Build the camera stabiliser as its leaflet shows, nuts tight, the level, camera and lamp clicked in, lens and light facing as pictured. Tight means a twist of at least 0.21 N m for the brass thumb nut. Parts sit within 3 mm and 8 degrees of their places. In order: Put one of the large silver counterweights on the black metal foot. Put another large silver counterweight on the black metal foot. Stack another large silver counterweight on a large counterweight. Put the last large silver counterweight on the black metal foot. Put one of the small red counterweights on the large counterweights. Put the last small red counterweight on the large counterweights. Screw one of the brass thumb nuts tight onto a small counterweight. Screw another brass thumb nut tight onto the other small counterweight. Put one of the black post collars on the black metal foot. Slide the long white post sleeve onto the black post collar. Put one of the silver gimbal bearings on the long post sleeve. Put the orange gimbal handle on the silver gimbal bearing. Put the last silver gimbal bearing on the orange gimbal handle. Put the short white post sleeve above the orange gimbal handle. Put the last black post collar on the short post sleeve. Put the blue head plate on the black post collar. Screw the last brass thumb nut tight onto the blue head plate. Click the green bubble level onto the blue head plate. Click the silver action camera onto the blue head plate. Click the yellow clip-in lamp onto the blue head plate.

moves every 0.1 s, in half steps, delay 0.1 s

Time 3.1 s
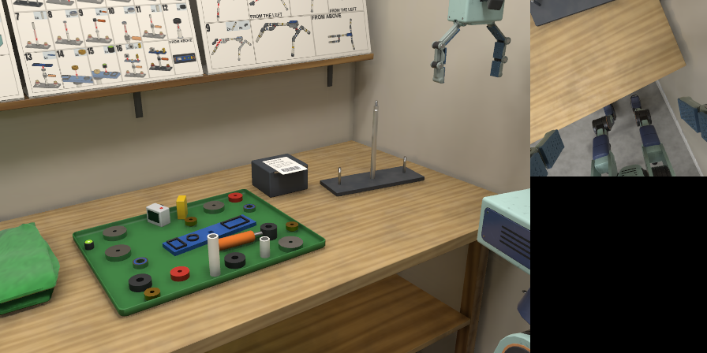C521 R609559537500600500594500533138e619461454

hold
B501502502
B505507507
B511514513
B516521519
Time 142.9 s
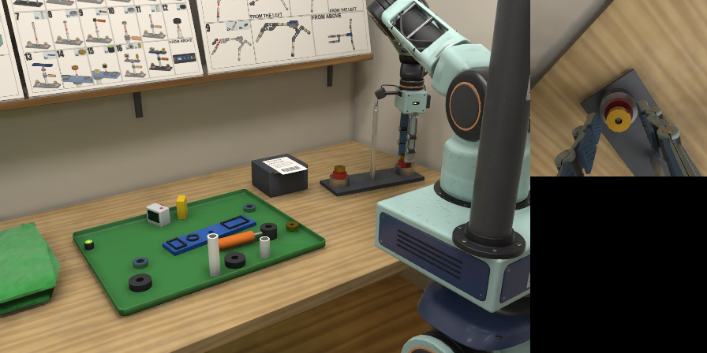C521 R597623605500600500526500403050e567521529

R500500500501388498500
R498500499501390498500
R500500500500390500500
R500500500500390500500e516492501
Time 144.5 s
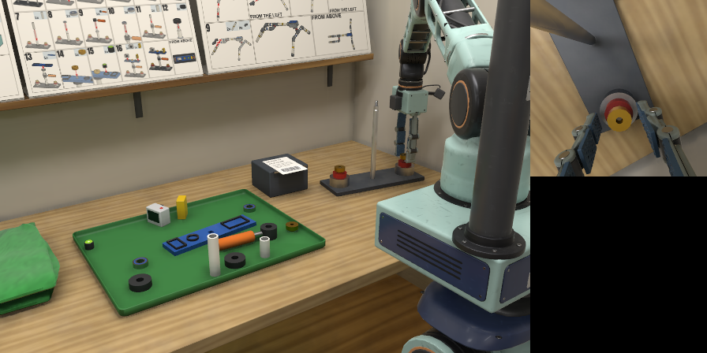C521 R597623605500600500467500594050e586513528

hold
R501500498500500500460
R502500499500500500460
R502500501500500500460
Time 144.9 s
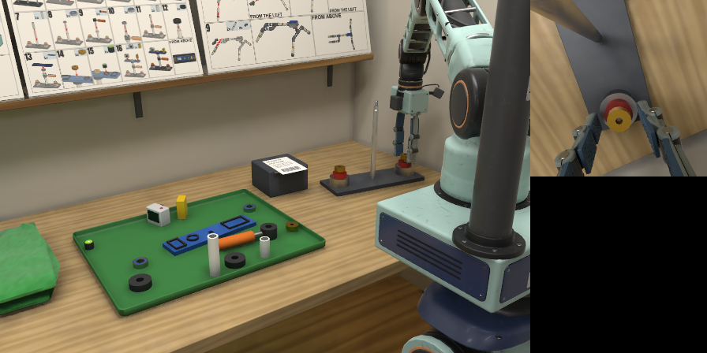C521 R597623605500600500466500594045e586513528

R500500500500502500460
R500500500500500500467
R498500499500500500500
R500500500500508500500
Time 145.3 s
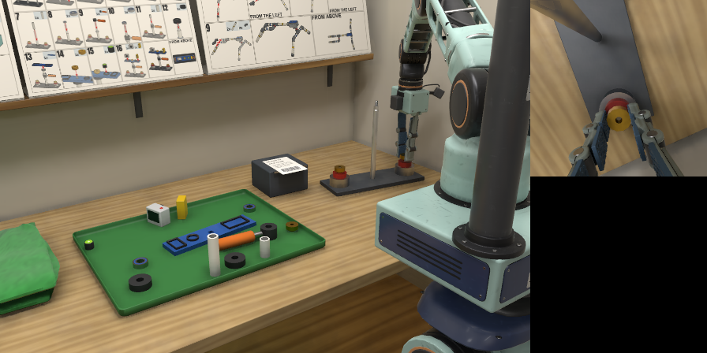C521 R597623605500600500466500594027e586513528

R500500500500546500500
R500500500500588500500
R500500500500608500500
R500500500499612502500
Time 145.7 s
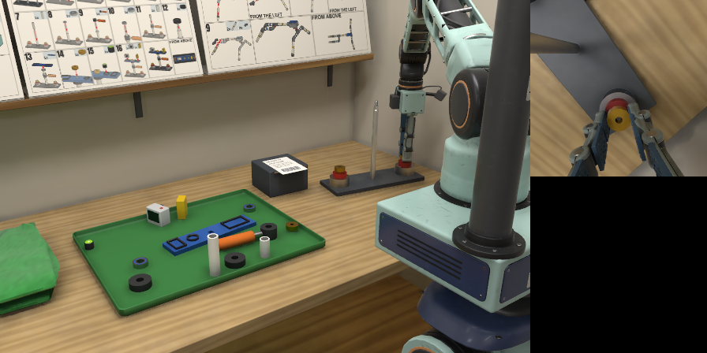C521 R597623605500600500520500598027e583513528

R500500500499612502500
R500500500500610500500e470510504
R500500500500610500500
R502500501500610500500
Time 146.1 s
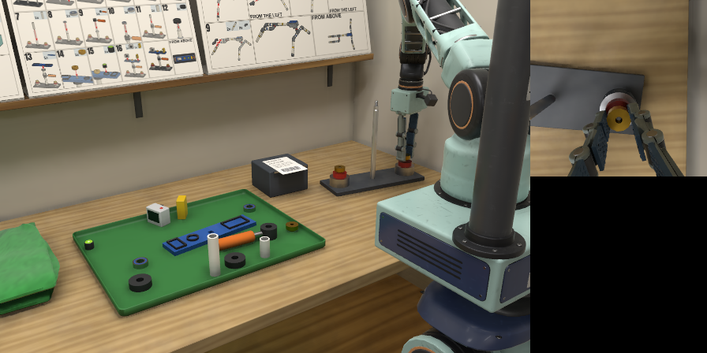C521 R597623605500600500586500551027e577515528

R502500501499612502500
R502500501499610502500
R502500501499612502500
R502500501499612502500e475516501
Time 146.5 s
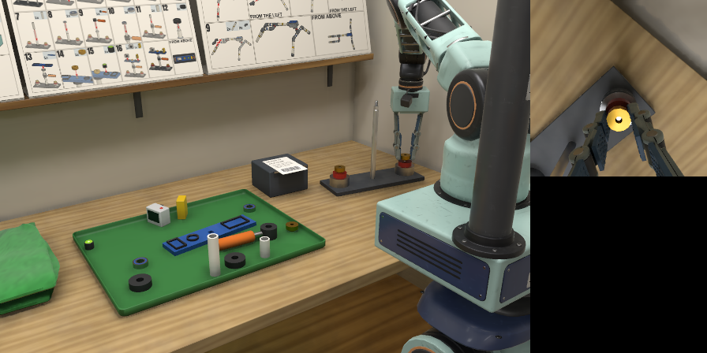C521 R597623605500600500595500470027e572517529

R502500501500612500500
R502500501500610500500
R502500499500610500500
R502500499500610500500
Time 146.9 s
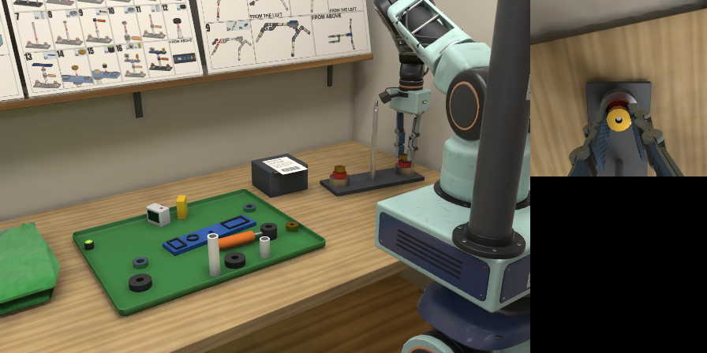C521 R597623605500600500541500409027e567521529

R502500499500610500500
R501500498500610500500
R501498498500612500500e475518499
R501498498500612500500
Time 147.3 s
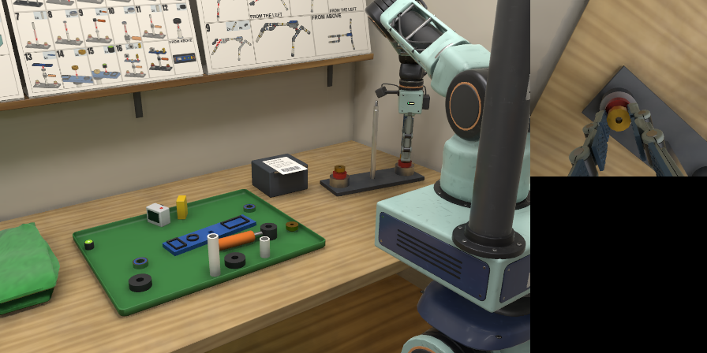C521 R597623605500600500460500408027e563524529

R500498500500612500500
R500498500500602500500
R500498500500570500500
R500498500500530500523
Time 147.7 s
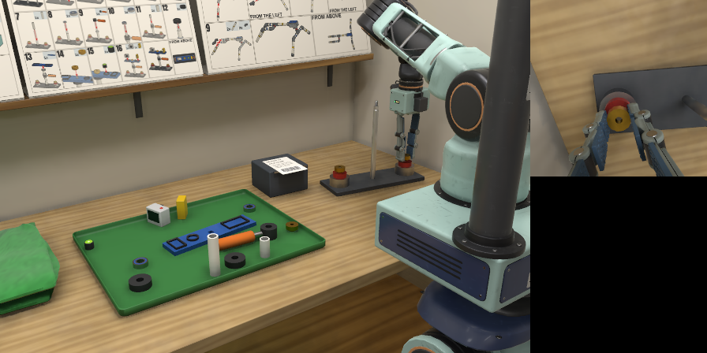C521 R597624605500600500410500456027e561527529

R500498500500508500500
hold
hold
hold
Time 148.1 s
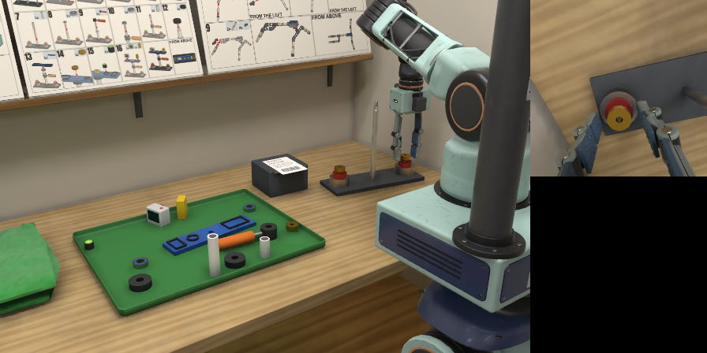C521 R597623605500600500408500460050e560527529

hold
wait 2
R500500500500484500500
R500500500500462500500
R502500499500432500500
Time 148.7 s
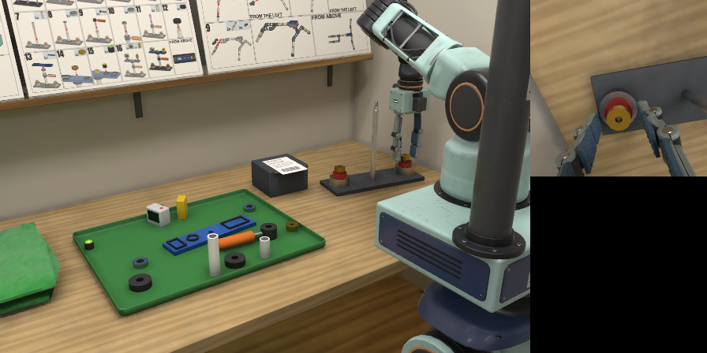C521 R597623605500600500415500447050e561526529

R502502499500406500500e512490501
R502500501500394500500
R499498502500390500500
R500498500500390500500
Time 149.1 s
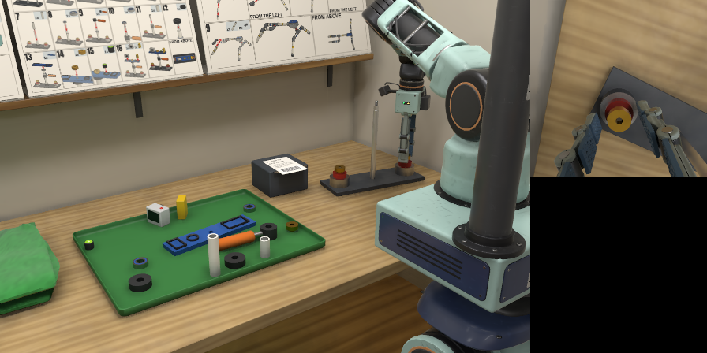C521 R597623605500600500474500403050e564523529

R500500500500390500500e513488498
R499500502500392500500
R500502500500390500500
R500500500500392500500
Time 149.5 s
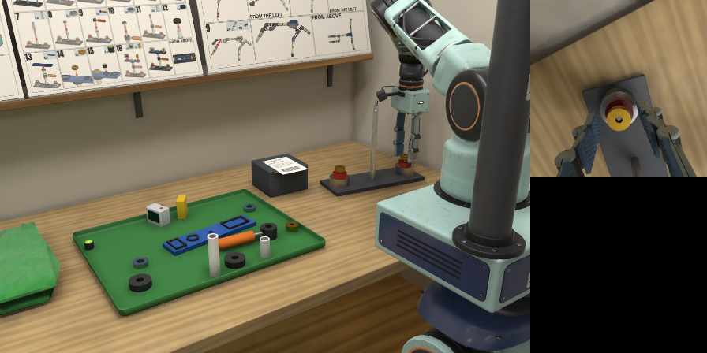C521 R597623605500600500554500416050e568520529

R500500500500390500500
R500500500501390498500
R499500502500390500500
R498498501500392500500e517490499
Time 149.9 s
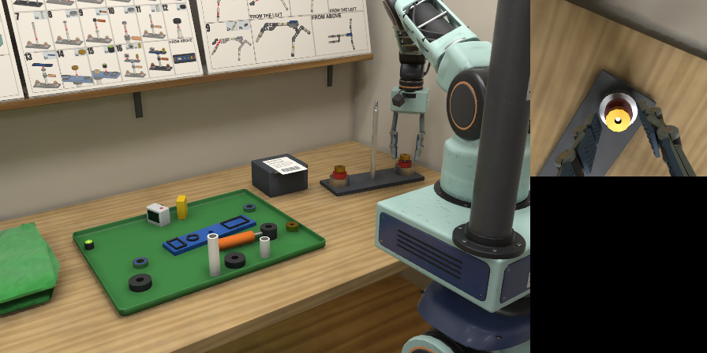C521 R597623605500600500599500483050e573517529

R500500500500390500500
R498500499500392500500
R500500500500392500500
R498500499500390500500
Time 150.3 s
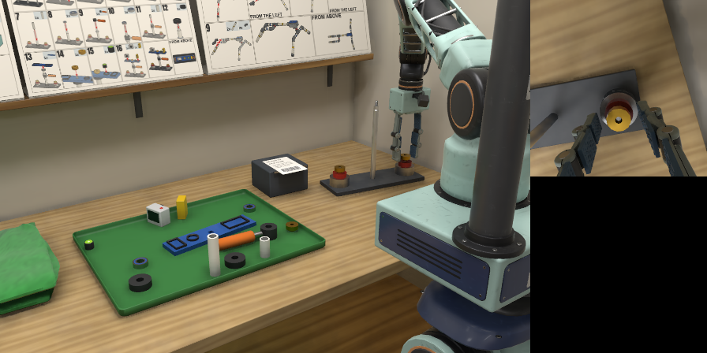C521 R597623605500600500579500561050e578515529

R498500499500392500500
R498500499500390500500e520492495
R501500498500392500500
R501500498500390500500
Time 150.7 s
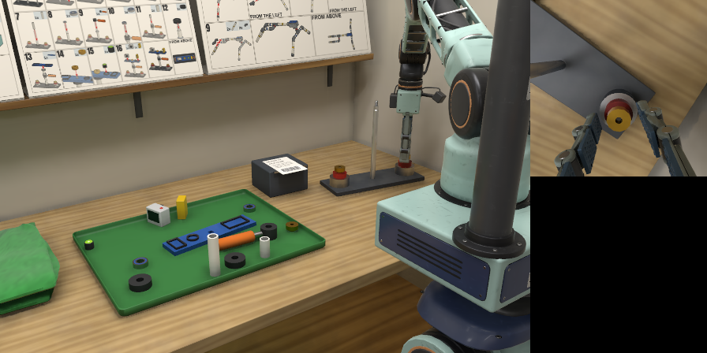C521 R597623605500600500509500600050e583514528

R500500500502398501500
R500500500500438500500
R500500500500480500500
hold
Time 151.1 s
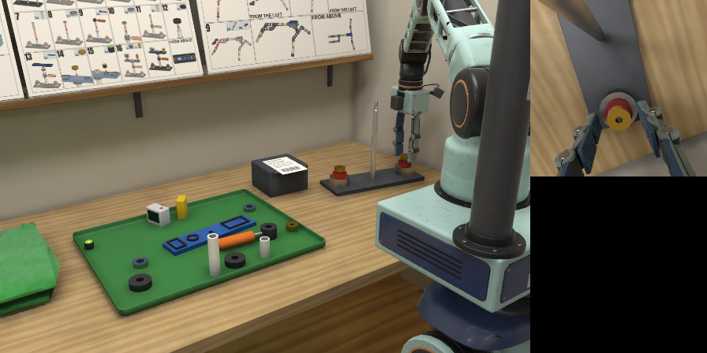C521 R597623605500600500460500592050e587513528

R500500500500500500460
R500500500500500500460
R498500499500500500460
R498500499500500500461
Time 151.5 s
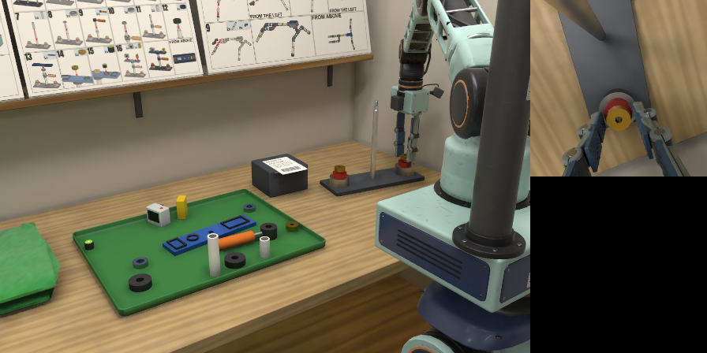C521 R597623605500600500460500592028e587513528

hold
hold
R500500500500508500500
R500500500500548500500
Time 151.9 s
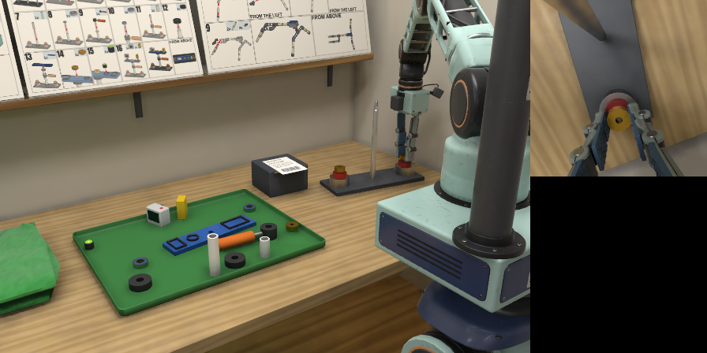C521 R597623605500600500462500593027e586513528

R500500500499588502500
R500500500499606502500e470506502
R500500500500610500500
R500500500498610499500
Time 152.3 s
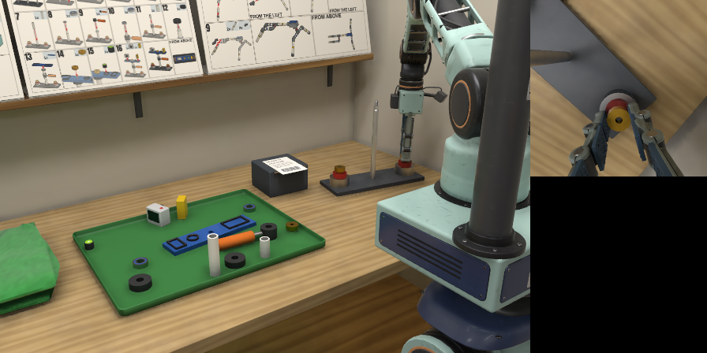C521 R597623605500600501535500594027e581514528

R500500500498610499500
R502500501500610500500
R502500501500610500500
R502500501499610502500
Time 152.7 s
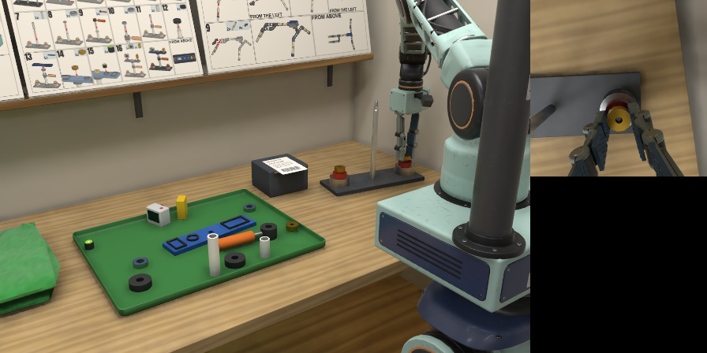C521 R597623605500600500593500538027e576516529

R502500501499612502500
R502498501499612502500e472516502
R502498499499610502500
R501498498500610500500
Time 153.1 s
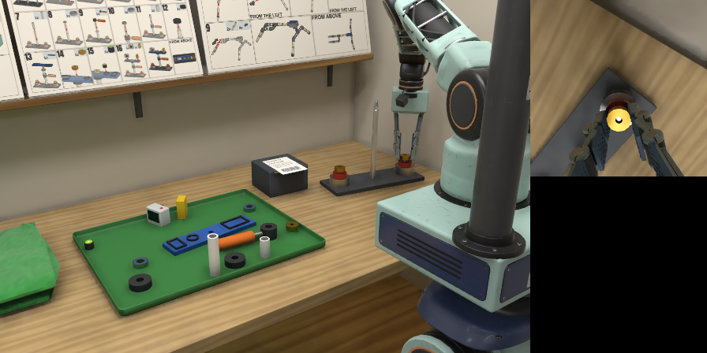C521 R597623605500600500590500456027e570519529

R501498498500610500500
R501498498500612500500
R501498498500612500500
R501498498499610502500
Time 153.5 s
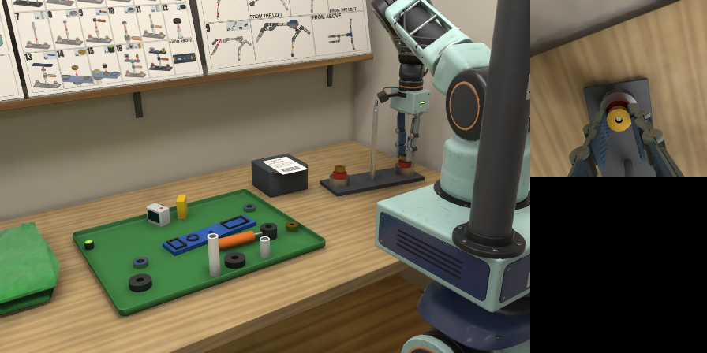C521 R597624605500600500527500404027e566521529

R501498498499602502500
R500498500500568500500
R500498500500530500523
hold
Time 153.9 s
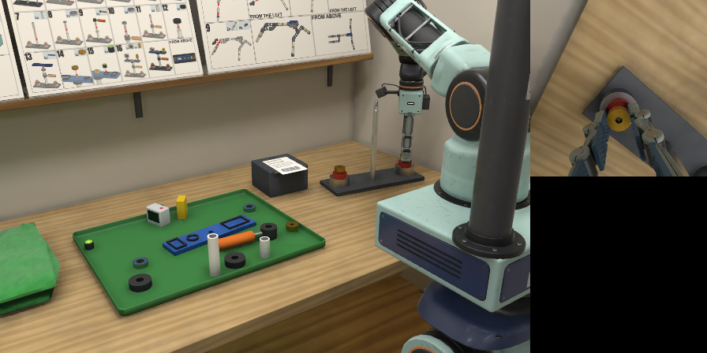C521 R597623605500600500475500403031e564523529

hold
hold
hold
hold
R500500500500484500500e498504501
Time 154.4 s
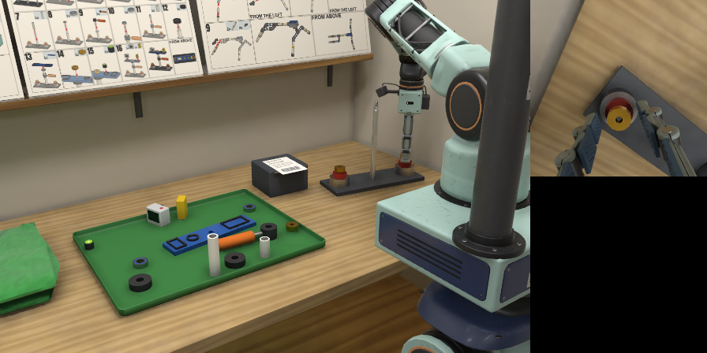C521 R597623605500600500475500403050e564523529

R500500500500462500500
R500500500500430500500
R502500501500404500500
R500500500501392498500
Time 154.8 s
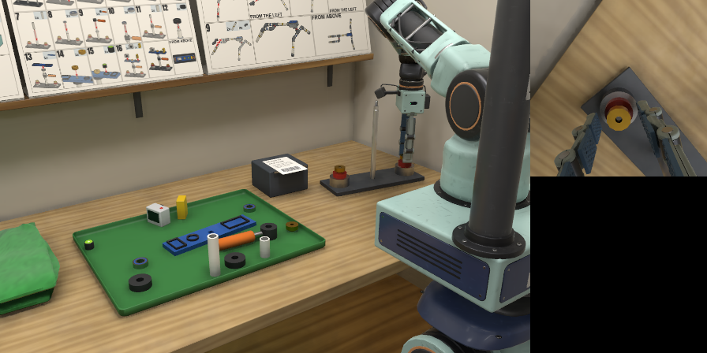C521 R597623605500600500513500401050e566521529

R500500500501392498500
R498500499500390500500
R500500500500388500500e520490502
R500500500500388500500
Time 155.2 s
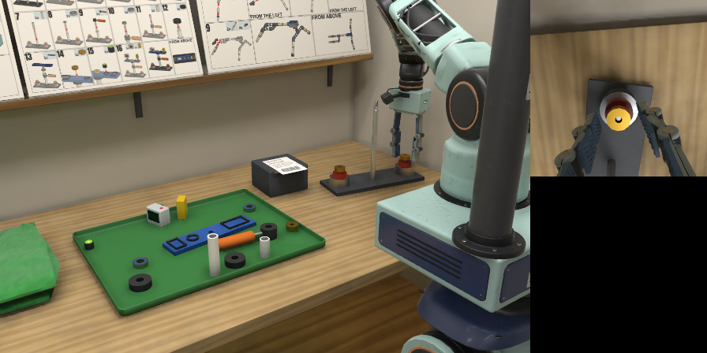C521 R597623605500600500582500443050e571518529

R498500501500390500500
R499498502500390500500
R500500500500390500500
R500500500500390500500e518492497
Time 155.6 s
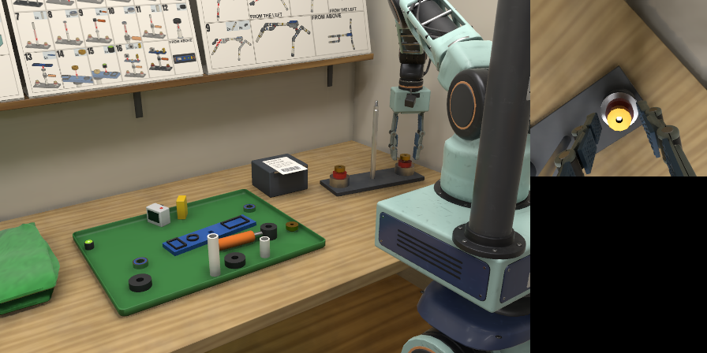C521 R597623605500600500597500523050e576516529

R500500500500390500500
R498500499500390500500
R501500498500390500500
R499500498500390500500
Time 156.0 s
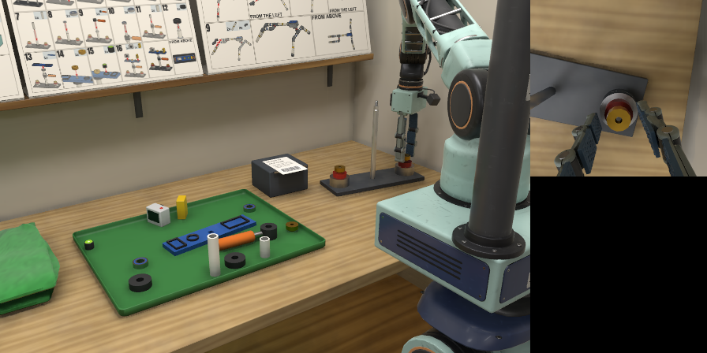C521 R597623605500600500548500588050e581514529

R498500499502390501500
R500500500502390501500
R501500498500398500500
R500500500500436500500
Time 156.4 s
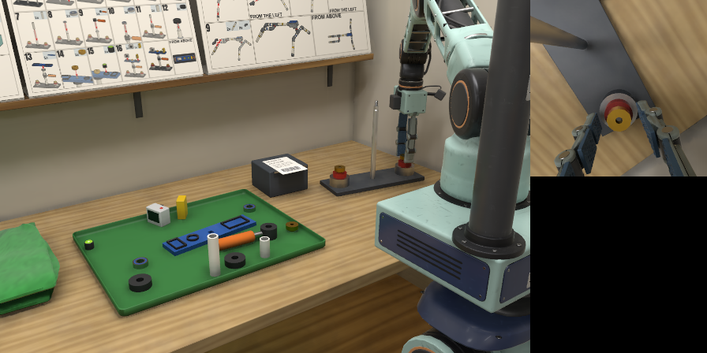C521 R597623605500600500468500595050e587513528

R500500500500476500500
R500500500
R500500500500502500460
R500500500500502500460
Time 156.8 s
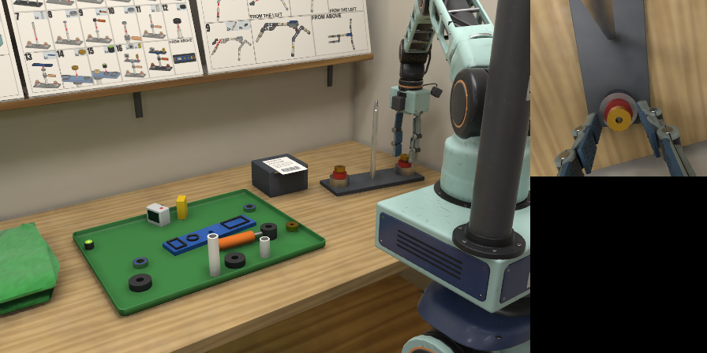C521 R597623605500600500450500587050e588513528

R500500500500500500460
R500500500500500500460
hold
hold
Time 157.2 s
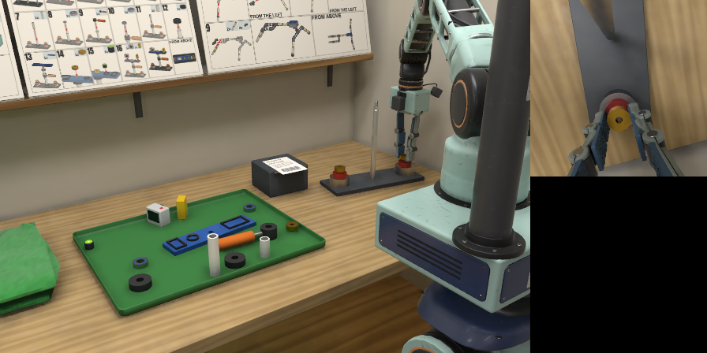C521 R597623605500600500450500587027e588513528

R500500500500508500500
R500500500500546500500e481500501
R500500500500588500500
R500500500500608500500
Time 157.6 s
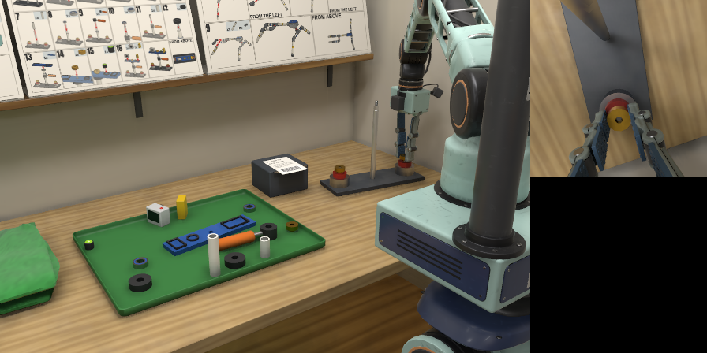C521 R597623605500600500472500596027e585513528

R500500500500610500500
R502500501500610500500
R502500501500610500500
R502500501498612499500
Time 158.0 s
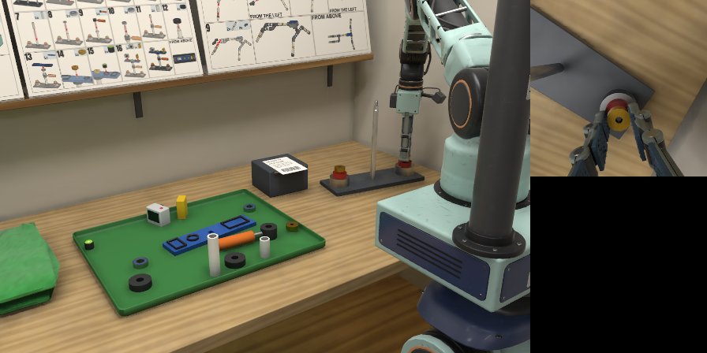C521 R597623605500600500553500585027e579514528

R502500501498610499500e470514502
R502500501500610500500
R502500499499610502500
R502500499499612502500
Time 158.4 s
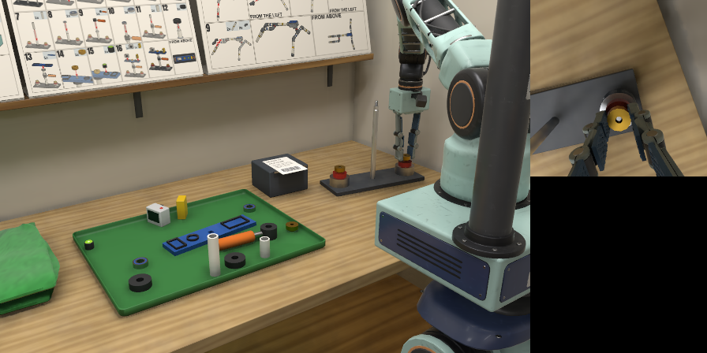C521 R597623606500600500598500518027e574517529

R502500499500612500500
R501500498500610500500e475516501
R501500498499612502500
R501498498499612502500
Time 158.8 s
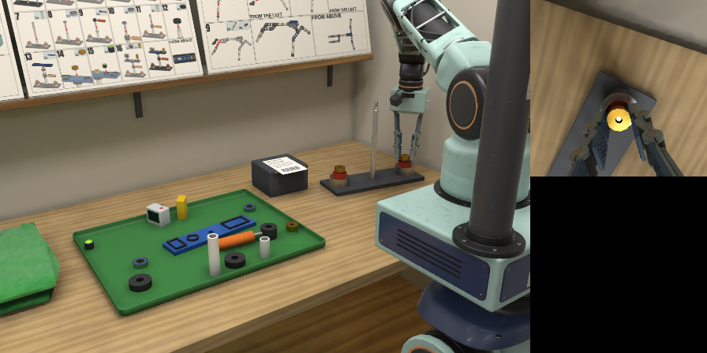C521 R597623605500600500579500439027e569520529

R501498498500610500500
R501498498500610500500
R501498498500610500500e479514500
R501498498500610500500
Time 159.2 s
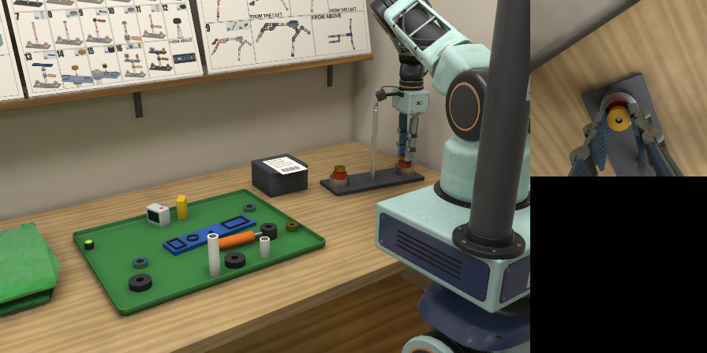C521 R597624605500600500507500400027e565523529

R500498500500610500500
R500498500500610500500
R500498500500602500500e484516499
R500498500500568500500
